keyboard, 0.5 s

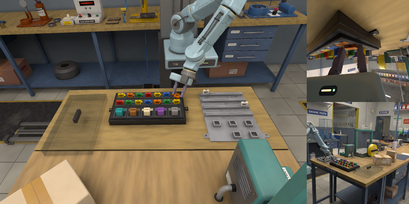R 106 571 697, -35 81 -47, 86 7 -51, 32. Base. Camera 1485, -3 66 75, 100 5 0

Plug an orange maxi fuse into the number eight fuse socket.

> d1 f1 k1 l3
